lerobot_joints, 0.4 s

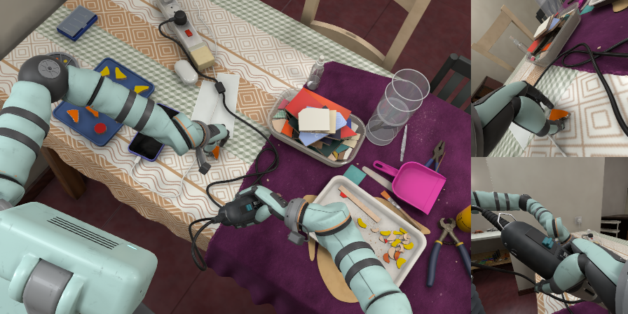R joints 97 58 -99 95 -12 54 116, 446 -23 153, -67 48 -56, 46 87 20, 14, tips 9 14 106, 16 45 102, 4 35 93. L joints 91 54 -96 100 60 -59 98, 592 142 11, 0 0 -100, -99 12 0, 15, tips 13 -20 105, 13 -59 105, 5 -36 63. Torso joints 171. Base. Camera 126 -202 1155, 38 23 -90, 63 -77 7
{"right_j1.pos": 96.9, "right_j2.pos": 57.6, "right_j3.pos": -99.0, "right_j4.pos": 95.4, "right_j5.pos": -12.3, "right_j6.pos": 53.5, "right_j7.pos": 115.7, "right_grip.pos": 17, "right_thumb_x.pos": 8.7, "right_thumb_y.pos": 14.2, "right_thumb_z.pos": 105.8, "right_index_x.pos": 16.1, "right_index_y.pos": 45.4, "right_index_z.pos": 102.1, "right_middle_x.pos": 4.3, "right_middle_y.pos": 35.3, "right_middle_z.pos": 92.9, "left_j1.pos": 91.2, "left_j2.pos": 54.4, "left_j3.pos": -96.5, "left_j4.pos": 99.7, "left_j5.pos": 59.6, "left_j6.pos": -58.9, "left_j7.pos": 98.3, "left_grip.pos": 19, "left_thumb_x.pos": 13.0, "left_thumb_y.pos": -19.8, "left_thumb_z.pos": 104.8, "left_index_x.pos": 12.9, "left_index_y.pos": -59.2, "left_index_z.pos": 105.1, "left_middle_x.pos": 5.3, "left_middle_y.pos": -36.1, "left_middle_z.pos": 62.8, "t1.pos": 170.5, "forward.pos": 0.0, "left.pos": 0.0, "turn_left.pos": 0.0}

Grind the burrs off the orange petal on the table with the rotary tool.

{"right_j1.pos": 97.1, "right_j2.pos": 57.7, "right_j3.pos": -99.1, "right_j4.pos": 95.5, "right_j5.pos": -12.4, "right_j6.pos": 53.5, "right_j7.pos": 115.9, "right_grip.pos": 0, "right_thumb_x.pos": 10.8, "right_thumb_y.pos": 30.3, "right_thumb_z.pos": 104.9, "right_index_x.pos": 16.8, "right_index_y.pos": 30.1, "right_index_z.pos": 94.9, "right_middle_x.pos": 5.1, "right_middle_y.pos": 29.4, "right_middle_z.pos": 87.0, "left_j1.pos": 91.2, "left_j2.pos": 54.3, "left_j3.pos": -96.5, "left_j4.pos": 99.7, "left_j5.pos": 59.6, "left_j6.pos": -58.9, "left_j7.pos": 98.4, "left_grip.pos": 13, "left_thumb_x.pos": 13.1, "left_thumb_y.pos": -25.3, "left_thumb_z.pos": 104.8, "left_index_x.pos": 12.9, "left_index_y.pos": -56.7, "left_index_z.pos": 105.1, "left_middle_x.pos": 5.3, "left_middle_y.pos": -36.1, "left_middle_z.pos": 62.9, "t1.pos": 170.7, "forward.pos": 0.0, "left.pos": -0.1, "turn_left.pos": 0.0}
